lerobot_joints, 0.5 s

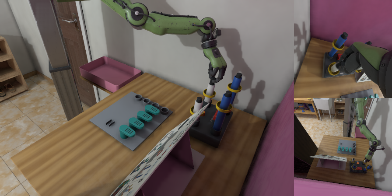R joints 41 39 41 -72 64, 531 -618 223, 2 7 -100, 5 -100 -7, 13, tips 15 32 124, 24 60 126, 6 60 126, -10 42 56. Torso joints 894. Base. Camera -30 -1159 662, 31 73 -61, 92 -39 0
{"j1.pos": 40.5, "j2.pos": 38.9, "j3.pos": 41.3, "j4.pos": -72.0, "j5.pos": 64.0, "grip.pos": 13, "thumb_x.pos": 14.9, "thumb_y.pos": 32.0, "thumb_z.pos": 124.3, "index_x.pos": 23.9, "index_y.pos": 59.7, "index_z.pos": 125.7, "middle_x.pos": 6.5, "middle_y.pos": 60.3, "middle_z.pos": 125.6, "ring_x.pos": -9.9, "ring_y.pos": 42.2, "ring_z.pos": 55.7, "t1.pos": 893.8, "forward.pos": 0.0, "left.pos": 0.0, "turn_left.pos": 0.0}

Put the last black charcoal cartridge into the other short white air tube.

{"j1.pos": 40.4, "j2.pos": 38.7, "j3.pos": 40.3, "j4.pos": -70.4, "j5.pos": 63.5, "grip.pos": 1, "thumb_x.pos": 16.3, "thumb_y.pos": 50.0, "thumb_z.pos": 118.7, "index_x.pos": 21.9, "index_y.pos": 49.9, "index_z.pos": 122.5, "middle_x.pos": 5.9, "middle_y.pos": 51.5, "middle_z.pos": 121.8, "ring_x.pos": -9.9, "ring_y.pos": 42.3, "ring_z.pos": 55.6, "t1.pos": 893.8, "forward.pos": 0.0, "left.pos": 0.0, "turn_left.pos": 0.0}
